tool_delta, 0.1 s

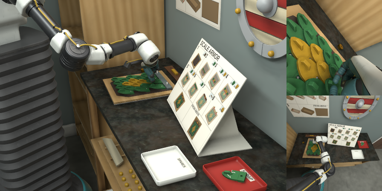R 8 709 1590, 24 96 15, -26 -9 96, 0, tips 17 36 107, 19 55 109, 7 44 66, -10 42 59, -21 40 53. Base. Camera 748, -2 44 90, 100 4 0

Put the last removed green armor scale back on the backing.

R500500501t500504498i500496498m500500500r500500500l500500500 B500500500
